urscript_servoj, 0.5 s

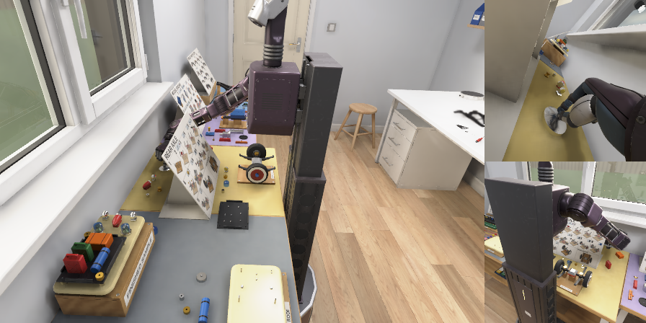R joints 40 39 -59 54 134 -56 -103, 507 -156 28, 11 41 -90, 24 87 43, 0, tips 11 34 103, 16 41 105, 5 37 58, -8 34 51, -18 34 46. Torso joints 698. Base. Camera 100 983 734, 3 -86 -50, -100 -6 3
servoj([0.6929, 0.6762, -1.0382, 0.9459, 2.3313, -0.9790, -1.7941])
rq_move(255)
set_thumb([0.011, 0.034, 0.103])
set_index([0.016, 0.041, 0.105])
set_middle([0.005, 0.037, 0.058])
set_ring([-0.008, 0.034, 0.051])
set_little([-0.018, 0.034, 0.046])
set_torso([0.698])
set_base([0.000, 0.000, 0.0000])

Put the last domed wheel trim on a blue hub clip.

servoj([0.6992, 0.6790, -1.0111, 0.8624, 2.3405, -1.0563, -1.8415])
set_thumb([0.013, 0.037, 0.103])
set_index([0.016, 0.042, 0.104])
set_middle([0.005, 0.037, 0.057])
set_ring([-0.008, 0.035, 0.051])
set_little([-0.018, 0.033, 0.047])
set_base([0.000, 0.000, -0.0002])
